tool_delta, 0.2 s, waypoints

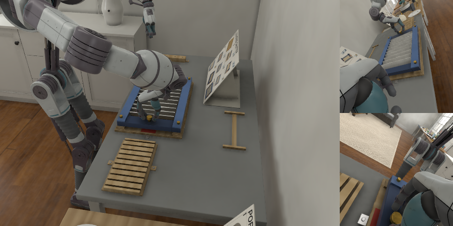R -92 860 1144, 0 100 2, -94 -1 33, 30, tips 21 33 153, 30 83 155, 6 83 154. L -121 745 1804, 1 100 0, -31 0 95, 11, tips 24 -36 133, 26 -81 135, 9 -54 92. Base. Camera 1736, 0 59 81, 100 0 0

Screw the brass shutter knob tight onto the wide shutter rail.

R499496500499503379501t500500500m500500501 L500499499500500500501t500500501i500499500m500500500 B499500500
